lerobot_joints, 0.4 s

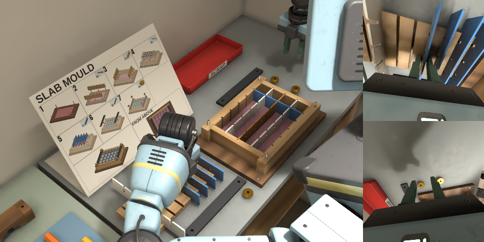R joints 135 46 -89 81 98 -101 -63, 587 -320 99, -1 1 -100, -99 -14 0, 36. L joints 124 57 -82 116 -86 98 -112, 466 268 36, 0 0 -100, 15 -99 0, 17. Torso joints 318. Base. Camera -92 717 971, 55 -46 -70, -66 -75 -2
{"right_j1.pos": 135.3, "right_j2.pos": 46.1, "right_j3.pos": -89.3, "right_j4.pos": 80.8, "right_j5.pos": 97.6, "right_j6.pos": -100.8, "right_j7.pos": -62.6, "right_grip.pos": 33, "left_j1.pos": 123.7, "left_j2.pos": 56.8, "left_j3.pos": -81.5, "left_j4.pos": 115.9, "left_j5.pos": -85.6, "left_j6.pos": 98.1, "left_j7.pos": -112.0, "left_grip.pos": 16, "t1.pos": 318.4, "forward.pos": 0.0, "left.pos": 0.0, "turn_left.pos": 0.0}

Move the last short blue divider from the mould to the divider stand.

{"right_j1.pos": 135.2, "right_j2.pos": 46.1, "right_j3.pos": -89.4, "right_j4.pos": 80.8, "right_j5.pos": 97.5, "right_j6.pos": -100.8, "right_j7.pos": -62.6, "right_grip.pos": 33, "left_j1.pos": 122.9, "left_j2.pos": 56.2, "left_j3.pos": -77.4, "left_j4.pos": 115.3, "left_j5.pos": -84.5, "left_j6.pos": 101.4, "left_j7.pos": -111.7, "left_grip.pos": 16, "t1.pos": 318.7, "forward.pos": -0.1, "left.pos": 0.0, "turn_left.pos": 0.0}
